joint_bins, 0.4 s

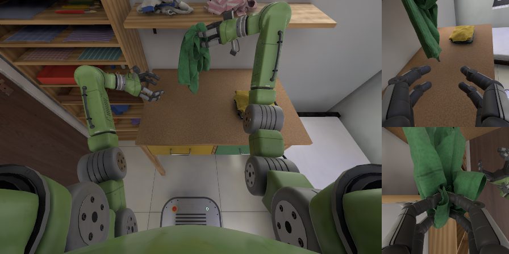R joints 6 39 45 48 94 -110 -98, 715 -44 1225, 43 82 -39, -89 46 0, 1, tips 19 -11 144, 18 6 143, -18 9 144, -18 -8 144. L joints 19 -9 95 26 94 -113 45, 606 155 1058, 42 -74 -53, -91 -34 -24, 57, tips 19 37 147, 18 -36 146, -18 -36 146, -18 36 146. Torso joints 668. Base. Head 0 57. Camera 105 0 1501, 54 0 -84, 0 -100 0

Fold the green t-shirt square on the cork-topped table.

130 147 124 111 146 111 130 0 128 128 128 128 128 128 128 128 128 128 128 128 132 114 134 128 143 149 148 119 128 128 128 128 128 128 128 128 128 128 129 128 128 128 128 128 128 128
